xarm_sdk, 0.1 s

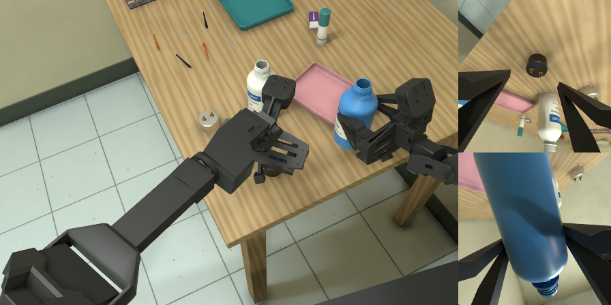R 461 -196 154, 91 32 -26, -33 94 2, 62. L 448 -30 93, 28 -23 -93, 64 77 0, 66. Camera 58 99 772, 53 -7 -85, -27 -96 -8
right.set_servo_cartesian([461.1, -196.3, 153.9, 175.2, 74.6, -165.4])
right.set_gripper_position(794)
left.set_servo_cartesian([447.6, -29.9, 93.0, 179.8, 21.0, 139.9])
left.set_gripper_position(850)

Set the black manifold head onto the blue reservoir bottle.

right.set_servo_cartesian([461.2, -196.4, 153.7, 175.1, 74.6, -165.5])
right.set_gripper_position(718)
left.set_servo_cartesian([450.1, -32.0, 82.2, 179.7, 21.1, 139.8])
